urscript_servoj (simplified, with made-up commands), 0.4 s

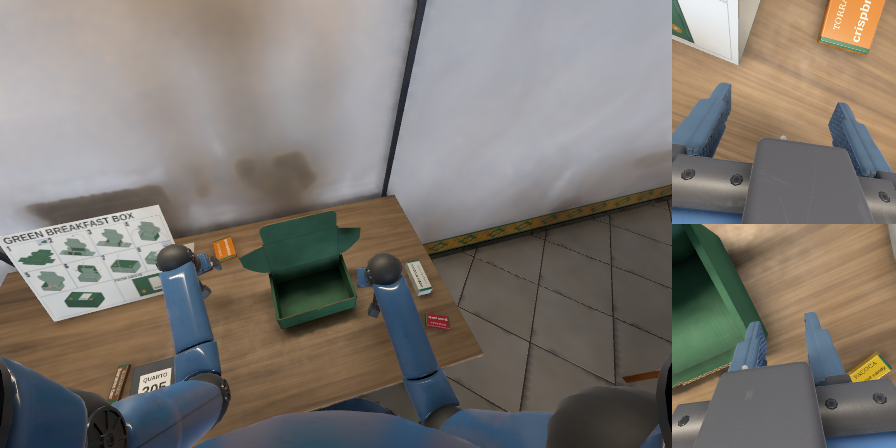R joints -19 -2 113 -6 -92 16, 472 -104 133, 34 1 -94, 4 -100 0, 38. L joints 25 8 96 -1 -82 3, 517 426 103, 33 17 -93, 48 -88 1, 94. Torso joints 761. Base. Camera 104 1 880, 62 0 -79, 0 -100 0
right: servoj([-0.3291, -0.0306, 1.9732, -0.0987, -1.6115, 0.2713])
right: rq_move(151)
left: servoj([0.4411, 0.1347, 1.6750, -0.0114, -1.4293, 0.0577])
left: rq_move(0)
set_torso([0.761])
set_base([0.000, 0.000, 0.0000])

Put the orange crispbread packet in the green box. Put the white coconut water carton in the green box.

right: servoj([-0.3256, -0.0318, 1.9740, -0.0967, -1.6102, 0.2687])
left: servoj([0.4381, 0.1333, 1.6784, -0.0135, -1.4309, 0.0603])
set_base([-0.007, 0.040, -0.1601])
